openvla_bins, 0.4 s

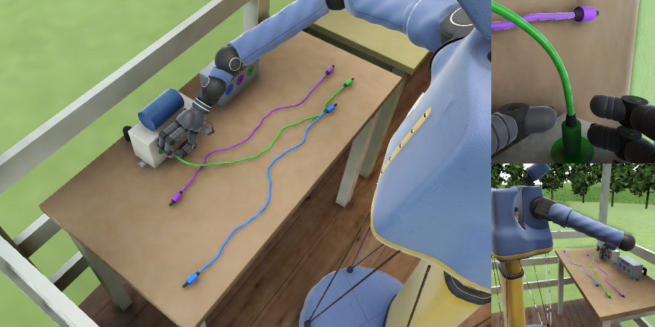R -244 -28 1529, -54 82 17, -45 -11 -89, 28, tips 0 -26 158, 15 24 160, -15 25 160. Base. Camera 1274, 0 -59 -81

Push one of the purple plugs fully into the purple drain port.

136 120 127 128 128 128 47 128 128 128 128 128 128 128 128 128 128 128 128
